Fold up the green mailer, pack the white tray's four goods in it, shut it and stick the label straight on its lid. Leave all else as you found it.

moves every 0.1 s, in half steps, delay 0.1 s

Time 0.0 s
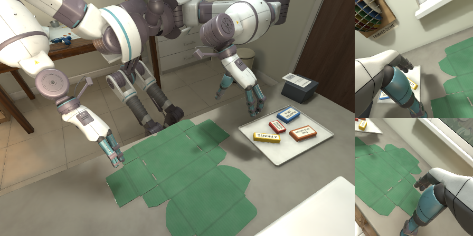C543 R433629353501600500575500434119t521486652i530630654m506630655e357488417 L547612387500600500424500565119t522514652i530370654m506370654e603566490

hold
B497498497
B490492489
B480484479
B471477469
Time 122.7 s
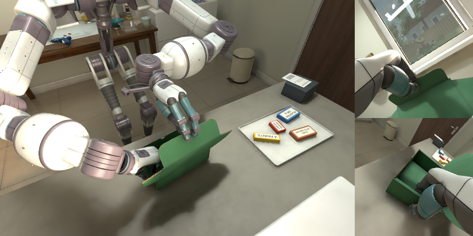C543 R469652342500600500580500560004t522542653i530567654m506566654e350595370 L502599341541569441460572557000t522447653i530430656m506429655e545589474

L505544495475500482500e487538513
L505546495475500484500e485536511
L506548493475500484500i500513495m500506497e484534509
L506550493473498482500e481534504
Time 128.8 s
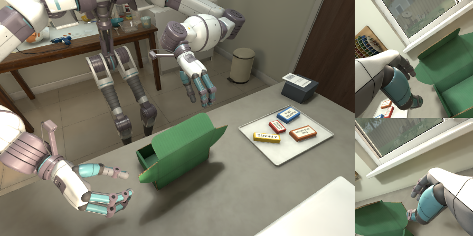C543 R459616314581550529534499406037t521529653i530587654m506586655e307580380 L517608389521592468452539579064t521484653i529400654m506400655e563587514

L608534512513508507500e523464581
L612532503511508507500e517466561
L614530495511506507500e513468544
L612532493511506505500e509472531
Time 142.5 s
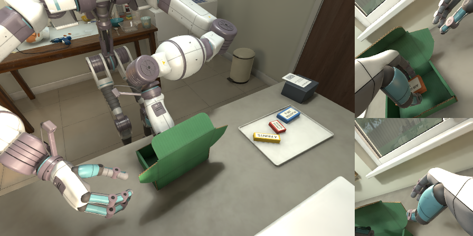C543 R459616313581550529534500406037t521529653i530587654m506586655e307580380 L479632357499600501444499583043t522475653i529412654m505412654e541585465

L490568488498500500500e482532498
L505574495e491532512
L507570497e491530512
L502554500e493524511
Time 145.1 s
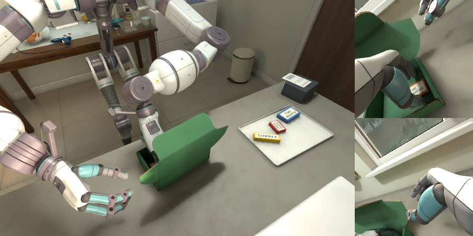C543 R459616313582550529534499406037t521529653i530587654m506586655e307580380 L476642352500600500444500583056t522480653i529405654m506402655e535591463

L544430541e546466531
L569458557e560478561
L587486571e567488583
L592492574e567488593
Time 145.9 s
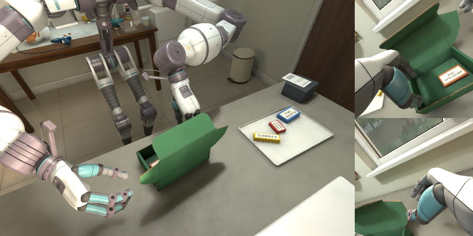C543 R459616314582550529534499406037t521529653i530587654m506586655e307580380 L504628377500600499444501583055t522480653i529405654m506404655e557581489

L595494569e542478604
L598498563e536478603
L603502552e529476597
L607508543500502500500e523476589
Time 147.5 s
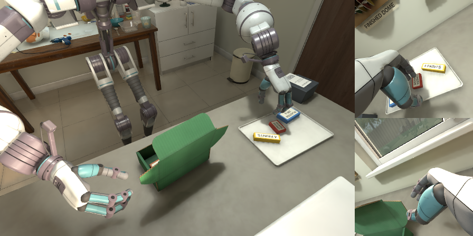C543 R459616314581550529534499406037t521529653i530587654m506586655e307580380 L593634409499600500446499584055t522480653i529405654m506404655e571566544

L613510526e501494504
L611512525
L588510520
L545504510
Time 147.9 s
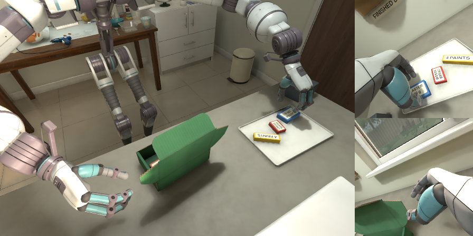C543 R459616314581550529534500406037t521529653i530587654m506586655e307580380 L616636415499600500446499584055t522480653i529405654m506404655e572565545

hold
hold
L498498500500500498500
L500506500t500503500i500496500m500497500
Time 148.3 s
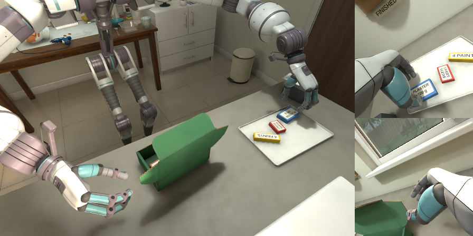C543 R459616314582550529534499406037t521529653i530587654m506586655e307580380 L619636415499600500446500584055t522480653i529405654m506404655e571565545

L500516498t500506500i500493500m500494500
L501524496
L499524494
L499524496
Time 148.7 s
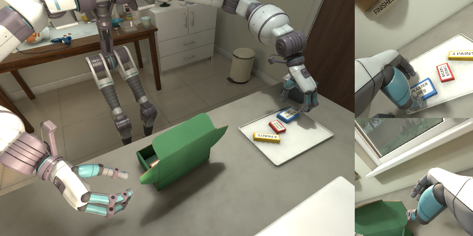C543 R459616314581550529534499406037t521529653i530587654m506586655e307580380 L619640415500600500446500584066t521485653i529399655m506399655e571566544

L499524496
L500532498
L500542498
L502540498
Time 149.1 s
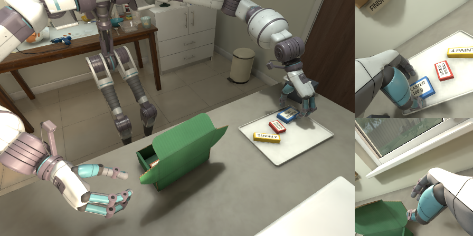C543 R459616314582550529534499406037t521529653i530587654m506586655e307580380 L619646414500600500446500584067t521485653i529398654m506398655e571569543

L504524493
L506510491
L506506491
L504508491
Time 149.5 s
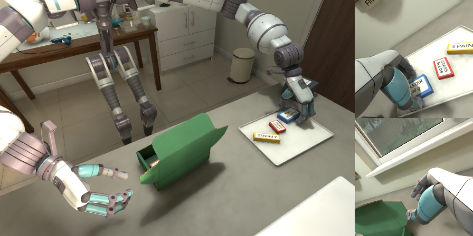C543 R459616314581550529534499406037t521529653i530587654m506586655e307580380 L620650413500600500446500584067t521486653i529398654m506398655e570572540

L504512493e501500488
L503512495
hold
hold
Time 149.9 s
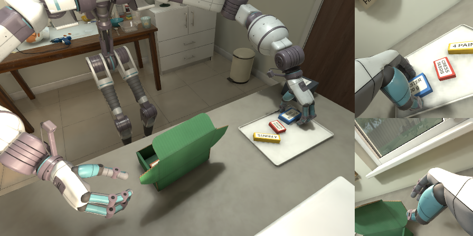C543 R459616314581550529534499406037t521529653i530587654m506586655e307580380 L621652411500600500446500584068t521486653i529398654m506398655e570572538

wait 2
L500502500
Lt500495500i500504500m500504500
Lt500493500i500505500m500505500
Li500505500
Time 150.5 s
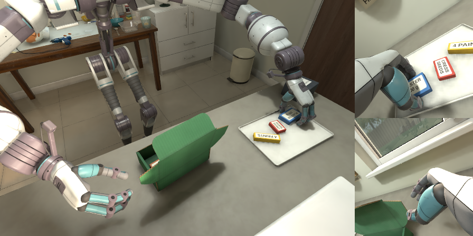C543 R459616314582550529534499406037t521529653i530587654m506586655e307580380 L621653411500600500446500584066t521485653i529399655m506399655e570572538

Lt500501500i500505500m500505500
Li500505500m500505500
Li500505500m499505500
Li500505500m499505500
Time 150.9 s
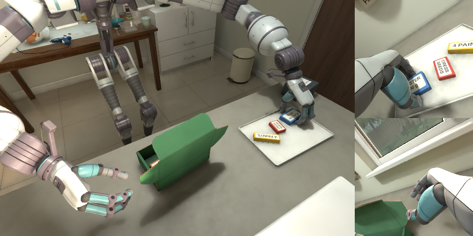C543 R459616314582550529534499406037t521529653i530587654m506586655e307580380 L621653411500600500446500584057t521482653i529405655m506406655e570572538

Li500505500m500505500
Li500505500m500505500
Li500505500m500505500
Lt500496500i500501500m500501500
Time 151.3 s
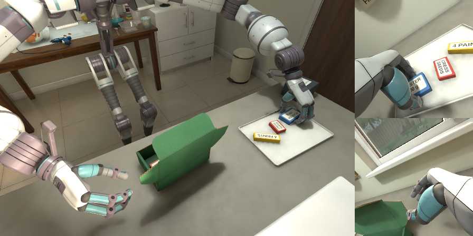C543 R459616314582550529534499406037t521529653i530587654m506586655e307580380 L621653411500600500446500584054t521484653i529410655m506411655e570572538

Lt500488499i500504499m500501499
Lt501482498i500507498m500503498
Lt501481498i500510498m500505498
Lt501481497i500512497m500508498
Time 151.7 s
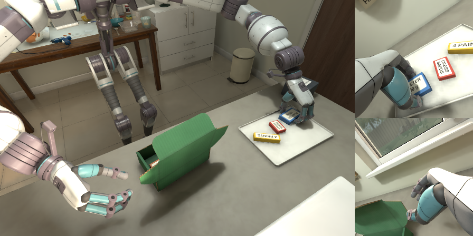C543 R459616314582550529534499406037t521529653i530587654m506586655e307580380 L621653411500600500446500584050t521482653i529411654m506411654e570572538

Li500512498
hold
hold
L500486500
L500468500
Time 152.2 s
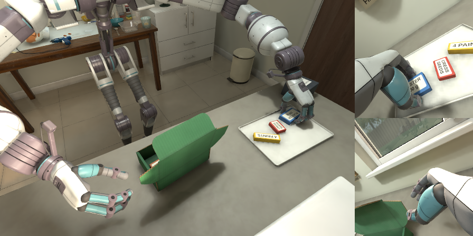C543 R459616314582550529534499406037t521529653i530587654m506586655e307580380 L621653411500600500446500584049t521481653i529412655m505412654e570572538

L500434500
L496412499
L477404495e507462514
L451416491e507466514
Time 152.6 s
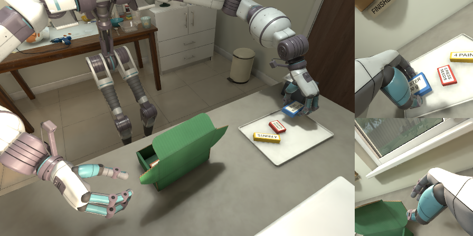C543 R459616314582550529534499406037t521529653i530587654m506586655e307580380 L620639411500600500446500584049t521481653i529412655m505412654e571568540

L422446484e504480511
L398476481e501496506
L388490477e500500502
L386496478500498500500
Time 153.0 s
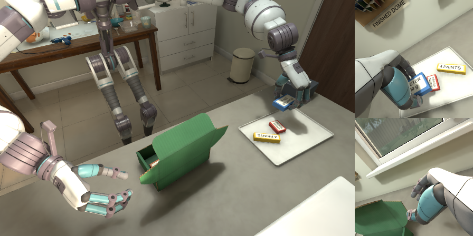C543 R459616313582550529534499406037t521529653i530587654m506586655e307580380 L603629408500600500446500584049t521481653i529412655m505412654e572564543

L386498478
L386496476
L386496476e498510473
L386498478e499510469
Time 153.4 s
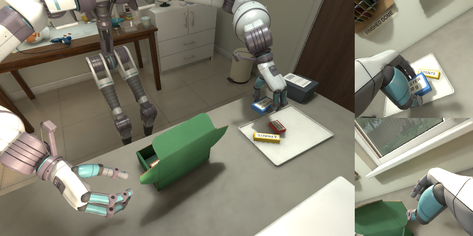C543 R459616314582550529534499406037t521529653i530587654m506586655e307580380 L580629403500600500445501583049t521481653i529412655m505412654e572566541

L388496479e498512465
L386500478502498502500e495518458
L386496476e493518449
L384498478e492518445
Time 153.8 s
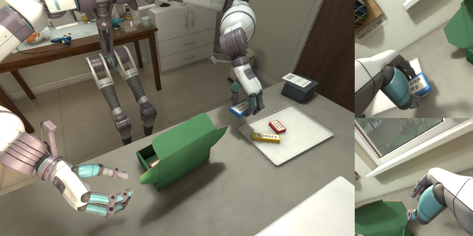C543 R459616314582550529534499406037t521529653i530587654m506586655e307580380 L556628399500600500444500583049t521481653i529412655m505412654e571569534

L386498478500500500500e490520442
L387494474e486522435
L389498467e482524424
L393500457e477524413
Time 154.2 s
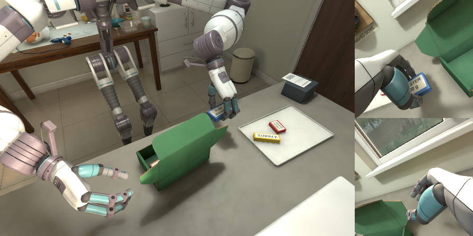C543 R459616314582550529534499406037t521529653i530587654m506586655e307580380 L533628394500600499444500583049t521481653i529412655m505412654e569573522

L399504447e471524403
L406506436e464524397
L410508426500498500500e458522394
L417510424e453520397
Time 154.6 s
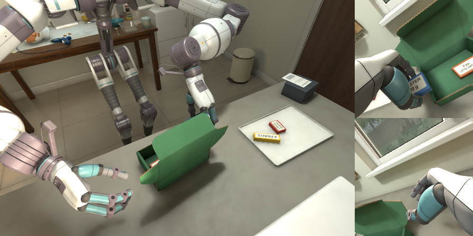C543 R459616314581550529534500406037t521529653i530587654m506586655e307580380 L513629382500600500444500583049t521481653i529412655m505412654e563578503

L430524431e454522414
L447542445e459528437
L471558467e470532469
L491566486e483532494
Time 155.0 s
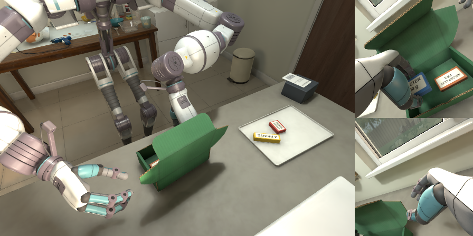C543 R459617313581550529534500406037t521529653i530587654m506586655e307580380 L500635368500600500443500582049t521481653i529412655m505412654e554583484

L503572497e488532508
L505572497e490532510
L505554497e492524508
L502534500e495516505
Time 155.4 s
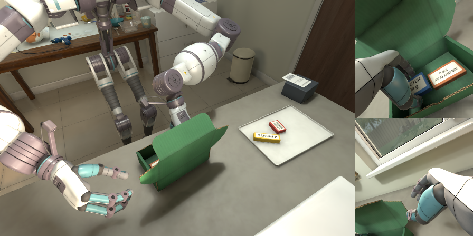C543 R459616314581550529534499406037t521529653i530587654m506586655e307580380 L500649367500600500443500582049t521481653i529412655m505412654e550589484

L500514502e499506504
hold
hold
hold
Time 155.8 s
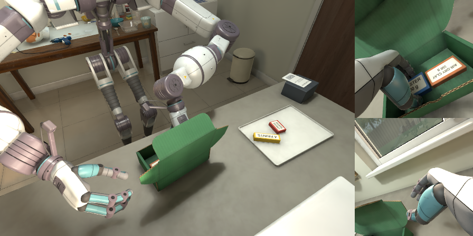C543 R459616314582550529534499406037t521529653i530587654m506586655e307580380 L500653367500600500443500582049t521481653i529412655m505412654e550591484

Lt500487499i500509499m501505499
Lt500496500i500503500m500502500
Lt500501500i500499500m500499500
hold
hold
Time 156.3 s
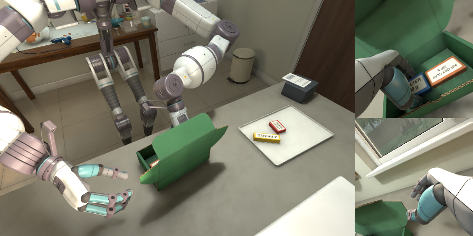C543 R459616314582550529534499406037t521529653i530587654m506586655e307580380 L500652367500600500443500582052t521483653i530411655m505411655e550591484

Lt500500499i500499500m500499500
Lt500502500i500497500m500497500
Lt500505500i500491500m500491500
Li500491499m500488499
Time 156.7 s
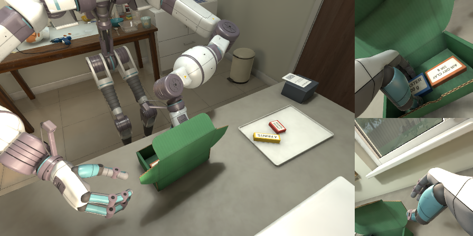C543 R459616314582550529534499406037t521529653i530587654m506586655e307580380 L500652367500600500443500582055t521484653i530409655m505410655e550591484

L500500498t500501500i500494500m500489499
Li500498500m500491499
Lt501499500
L500498500
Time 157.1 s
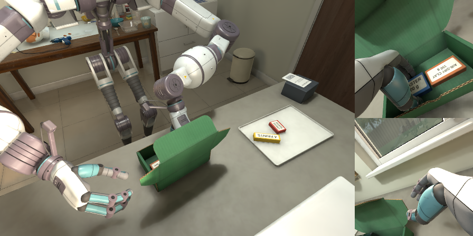C543 R459616314582550529534499406037t521529653i530587654m506586655e307580380 L500652367500600500443500582065t521486653i530400655m506400654e550591484

L500488500
L500472500t501499500m500501500
L500442502t500496500i500502500m500501501
L501418504t500492499i500505499m500503500e516462493
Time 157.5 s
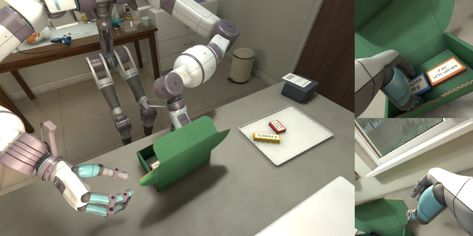C543 R459616314581550529534499406037t521529653i530587654m506586655e307580380 L500650367500600500443500582066t522484653i530400655m506397654e550590484

L510408512500502500500t500488499i500508499m500504500e524452503
L521412525502504500500t500503500i500498500m500502500e531452519
L543440547502510500500e541462554
L563466566500516500500e552470588
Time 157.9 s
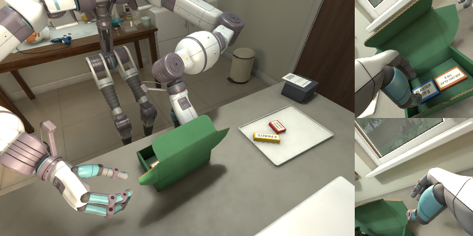C543 R459616313582550529534499406037t521529653i530587654m506586655e307580380 L502632369500600499444500583052t522475652i530406654m506401654e555582485

L579486575500518500500e553474610
L584490574502520500500e548472613
L591494560502522500500e539468609
L599504545502524502500e531470599
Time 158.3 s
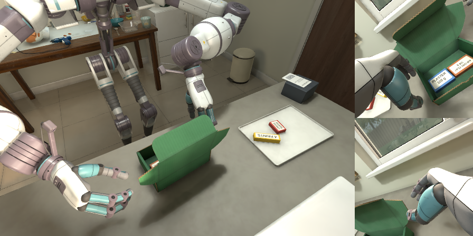C543 R459616314582550529534499406037t521529653i530587654m506586655e307580380 L516627384501600499455501589063t522483653i530401655m506400654e565576505

L606508520500526502500e523472581
L610514502500528500500e516476557
L609516488500530500500
L608518483500530500500
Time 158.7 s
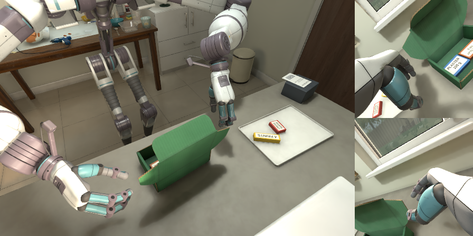C543 R459616314582550529534499406037t521529653i530587654m506586655e307580380 L537628389500600500472500596063t522483653i530401655m506400654e570570522

L607520481500528502500
L607518481500528500500
L609518481500530500500
L607518481500530500500
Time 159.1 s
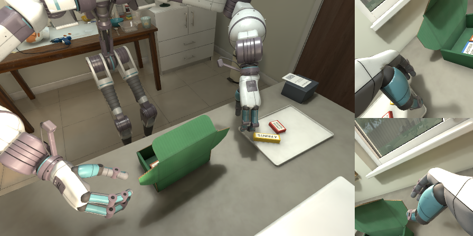C543 R459616314581550529534499406037t521529653i530587654m506586655e307580380 L559632386499600500493500600063t522483653i530401655m506400654e571568524

L607518481498528500500
L599516481498526500500
L564512490500518498500
L524506495500508498500
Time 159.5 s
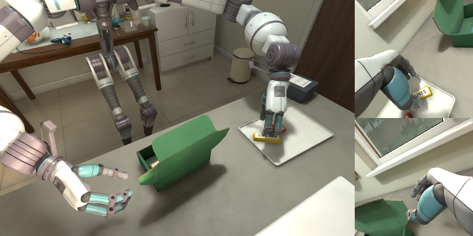C543 R459616314581550529534499406037t521529653i530587654m506586655e307580380 L581635382499600500513501599063t522483653i530401655m506400654e569570518

L500500500
Le502492502
hold
hold
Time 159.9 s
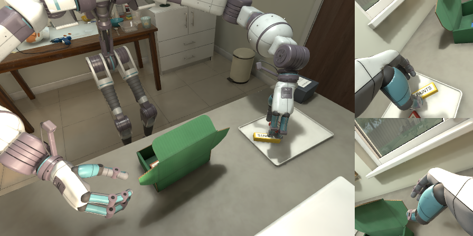C543 R459616314582550529534499406037t521529653i530587654m506586655e307580380 L584636382499600500517500599063t522483653i530401655m506400654e569570516

hold
hold
L500528500t500496500i500503500m500503500
L498558500t500495500i500505500m500505500
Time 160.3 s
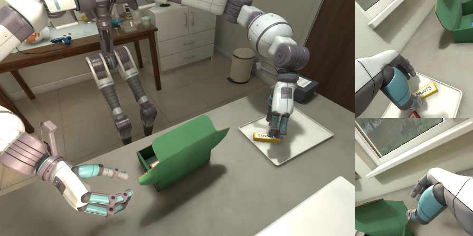C543 R459616313581550529534500406037t521529653i530587654m506586655e307580380 L584636382500600500517500599063t522483653i530401655m506400654e569570516

L498574502
L500562500t500493500i500505500m500502500
L502548500t499500500i500501500m500501500e495516495
L498534500t500498500i500503500m500501500
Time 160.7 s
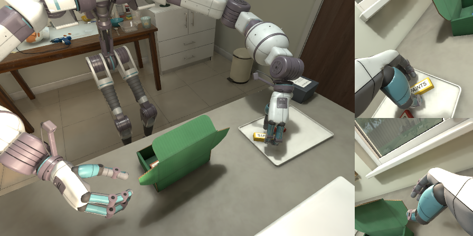C543 R459616313581550529534499406037t521529653i530587654m506586655e307580380 L584648382499600500517500599053t522478653i530406655m506405654e567575515

L498516500t500502500i500499500
hold
hold
hold
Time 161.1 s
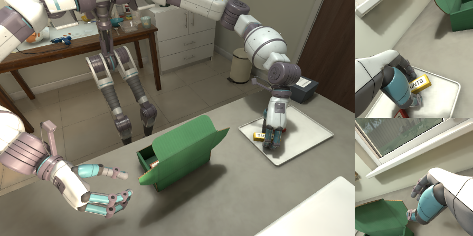C543 R459616314582550529534499406037t521529653i530587654m506586655e307580380 L583653382500600500517500599052t521478653i530406655m506406654e566577514

Lt500497500i500504500m500503500
Lt500495500i500505500m500505500
Li500505500
Lt500496500i500505500m500505500
Lt500497500i500505500m500505500
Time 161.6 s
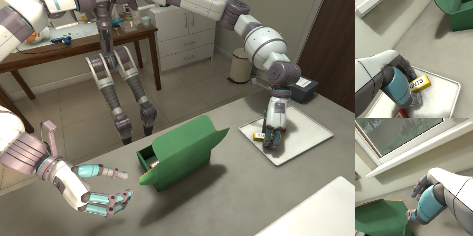C543 R459616314582550529534499406037t521529653i530587654m506586655e307580380 L583653382500600500517500599043t522474653i530411655m506411654e567577514

Lt500497500i500505500m500505500
Lt500496500i500505500m500505500
Lt500496500i500505500m500505500
Lt500496500i500505500m500505500
